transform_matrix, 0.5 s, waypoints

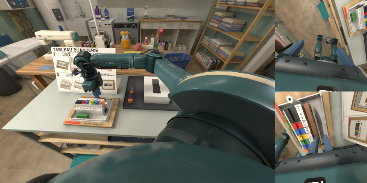R 515 -170 98, 0 1 -100, 66 -75 -1, 19. L 341 161 326, 0 0 -100, 0 -100 0, 110. Base. Head -45 44. Camera 87 -58 495, 51 -51 -70, -71 -71 0
right matrix: 0.751 0.660 0.000 0.515 0.660 -0.751 0.007 -0.170 0.004 -0.005 -1.000 0.098; gripper: 0.019
left matrix: 1.000 0.000 0.000 0.341 0.000 -1.000 0.000 0.161 0.000 0.000 -1.000 0.326; gripper: 0.110
base: 0.000 0.000 0.000
head: -0.787 0.772

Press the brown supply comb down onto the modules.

right matrix: 0.770 0.638 0.002 0.510 0.638 -0.770 0.010 -0.177 0.008 -0.006 -1.000 0.117; gripper: 0.026
